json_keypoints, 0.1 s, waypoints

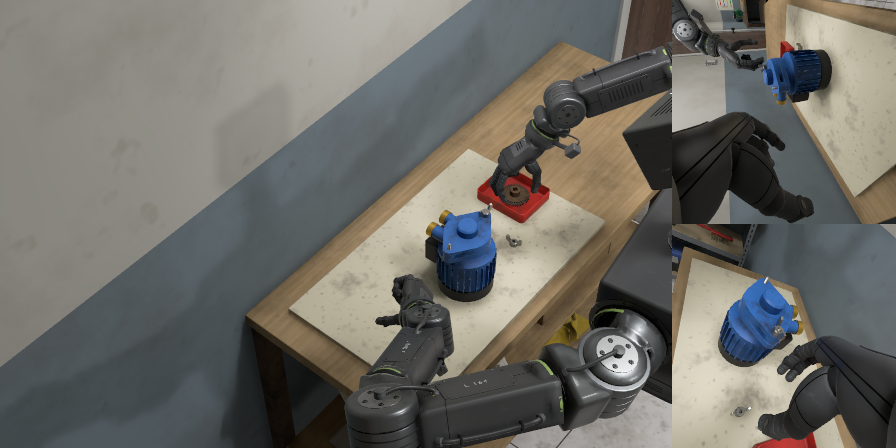R 447 -277 166, -13 -2 -99, 73 68 -10, 46, tips 13 10 104, 20 69 105, 5 69 106, -9 34 56, -18 33 50. L 479 111 204, 77 3 -63, -3 100 0, 40, tips 13 -3 105, 12 -75 106, 5 -36 62, -9 -34 55, -18 -33 50. Base. Camera -163 1045 1623, 43 -53 -73, -82 -58 -6
{"right": {"points": [461.8, -274.6, 284.7, 422.7, -299.2, 169.2, 470.9, -254.4, 162.2], "thumb": [12.9, 10.0, 104.2], "index": [19.8, 68.6, 105.3], "middle": [5.2, 69.1, 105.6], "ring": [-8.6, 33.8, 55.9], "little": [-18.3, 32.5, 50.4]}, "left": {"points": [386.2, 108.3, 280.0, 478.1, 141.1, 204.1, 480.2, 81.6, 204.2], "thumb": [12.6, -3.5, 104.6], "index": [12.5, -74.8, 105.7], "middle": [5.5, -36.5, 62.3], "ring": [-8.6, -34.2, 55.3], "little": [-18.2, -32.8, 50.1]}, "base": [0.0, 0.0, 0.000]}

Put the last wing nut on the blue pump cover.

{"right": {"points": [453.5, -274.5, 225.5, 434.1, -307.2, 107.0, 459.5, -246.4, 104.4], "thumb": [12.8, 9.9, 104.2], "index": [19.8, 68.8, 105.3], "middle": [4.4, 69.8, 104.8], "ring": [-8.6, 33.8, 56.0], "little": [-18.1, 32.5, 50.5]}, "left": {"points": [386.6, 108.8, 280.2, 478.4, 141.1, 204.0, 480.2, 82.1, 204.1], "thumb": [12.6, -4.3, 104.6], "index": [12.5, -75.1, 105.6], "middle": [5.5, -36.5, 62.4], "little": [-17.9, -32.8, 50.2]}, "base": [0.2, -0.1, 0.000]}
